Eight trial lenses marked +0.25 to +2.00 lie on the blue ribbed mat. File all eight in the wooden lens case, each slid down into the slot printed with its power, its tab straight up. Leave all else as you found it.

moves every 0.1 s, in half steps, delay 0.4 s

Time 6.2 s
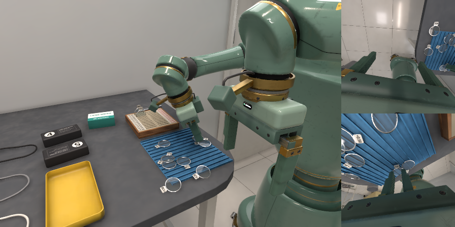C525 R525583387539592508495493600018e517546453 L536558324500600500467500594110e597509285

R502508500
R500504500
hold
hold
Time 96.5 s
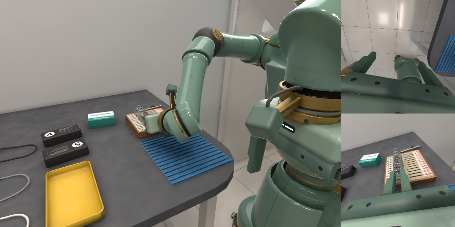C525 R487576405457536583589501546013e531519419 L542558307500600500467500594110e608512279

hold
R502500500500500500509
hold
hold
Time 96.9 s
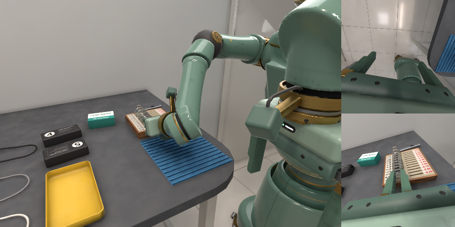C525 R487578405457535583589501546013e530520418 L542558307500600500467500594110e608512279

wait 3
R504482494500500500518
R509462483
R518438471
R523424462
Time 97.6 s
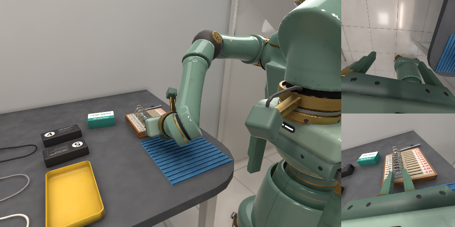C525 R488578405457535583589501546022e531521418 L542558308500600500467500594110e608512279

R521430462
R516448471
R509468483
R505480492
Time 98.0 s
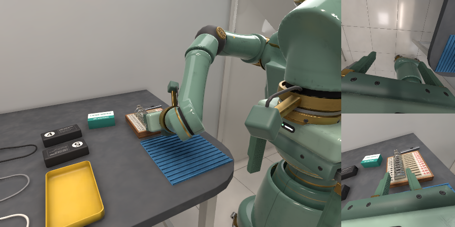C525 R489571402457535583589501546040e533516416 L542558308500600500467500594110e608512279

R504490496
hold
hold
hold
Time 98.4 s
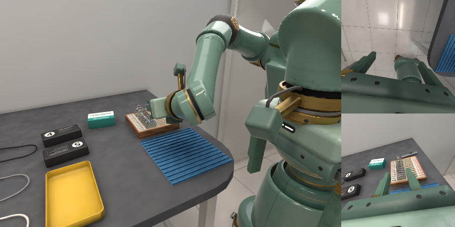C525 R493560395457535583589501546040e539510412 L542558307500600500467500594110e608512279

hold
hold
hold
hold
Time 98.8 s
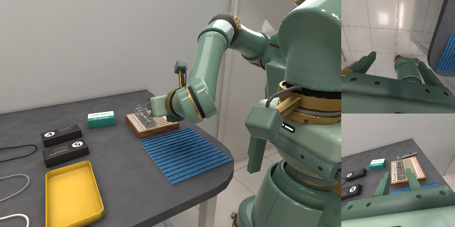C525 R493559395457535583589501546040e540509411 L542558307500600500467500594110e608512279

hold
hold
hold
hold
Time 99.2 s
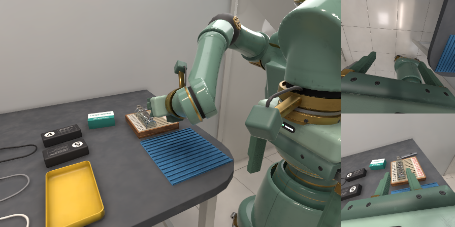C525 R493559395457535583589501546040e540509411 L542558307500600500467500594110e608512279

hold
hold
hold
hold
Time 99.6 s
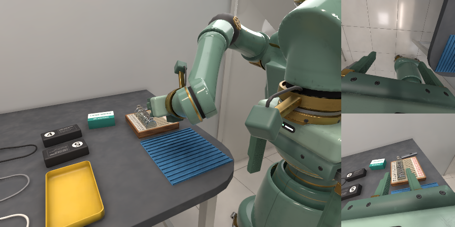C525 R493559395457535583589501546040e540509411 L542558307500600500467500594110e608512279

done
